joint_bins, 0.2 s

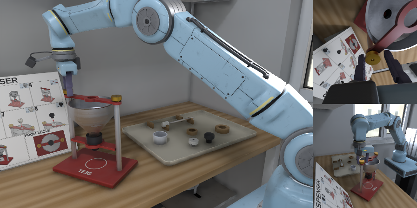R joints -28 49 -8 49 -24 98 91, 658 275 248, 0 0 -100, -99 15 0, 39. Torso joints 552. Base. Camera -119 508 441, 77 -57 -30, -59 -81 1

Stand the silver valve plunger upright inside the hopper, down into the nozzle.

129 128 127 120 123 139 121 137 128 128 128 128
